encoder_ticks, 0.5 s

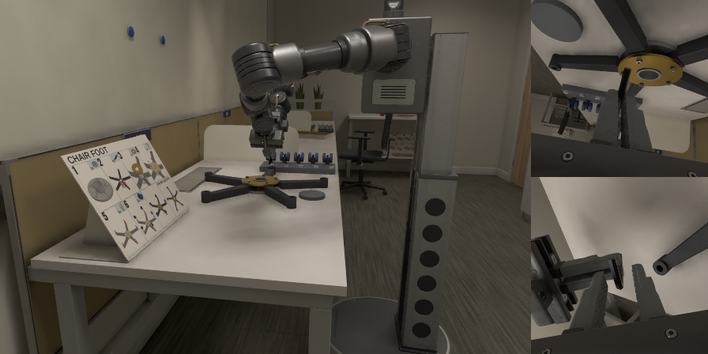R joints 89 26 -116 114 -21 -5 -11, 444 9 211, 0 71 -71, 0 -71 -71, 28. L joints 80 37 -108 115 -28 -4 69, 440 50 184, 1 -71 -71, 100 1 0, 6. Torso joints 795. Base. Camera 142 1365 429, 23 -94 -24, -97 -24 0
3063,2348,728,3347,1808,1993,1924,28,2957,2471,821,3359,1731,2007,2831,6,795,0,0,2048

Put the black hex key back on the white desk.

3094,2387,734,3379,1793,2013,1933,29,2958,2470,821,3360,1731,2006,2831,0,795,0,0,2048
